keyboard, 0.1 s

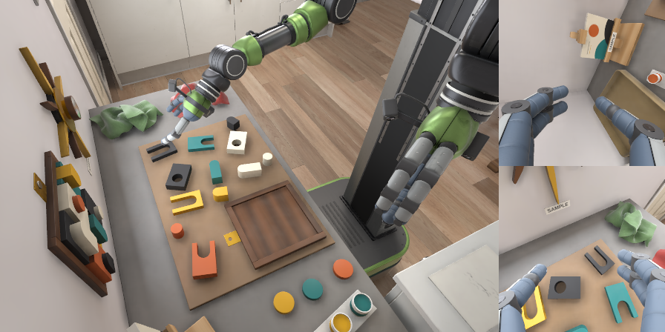R -223 568 645, -72 68 10, 6 -9 99, 94, tips 0 -56 146, 12 55 147, -12 55 147. L 175 330 211, -58 51 -64, 34 86 38, 36, tips 0 27 145, 12 -26 147, -12 -26 147. Base. Camera 1542, -1 76 65, 100 1 0

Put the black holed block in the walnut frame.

B 6 11 0.4
